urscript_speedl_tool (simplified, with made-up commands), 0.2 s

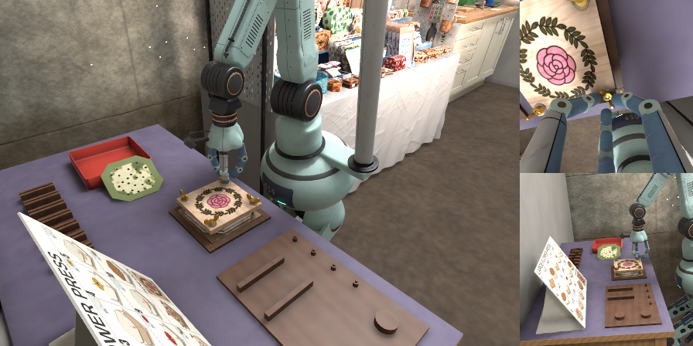R -79 491 746, 0 100 0, 5 0 100, 19, tips 0 -18 147, 14 9 146, -16 9 147. Base. Camera 560, 1 54 84, 100 -1 0

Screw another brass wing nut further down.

speedl(in_tool([-0.001, 0.001, -0.055, 0.00, 0.00, -2.04]), a=5)
rq_move(220)
set_thumb([0.000, 0.000, 0.000])
set_index([0.011, 0.002, 0.001])
set_middle([0.000, 0.000, 0.000])
set_base([0.000, 0.000, 0.00])
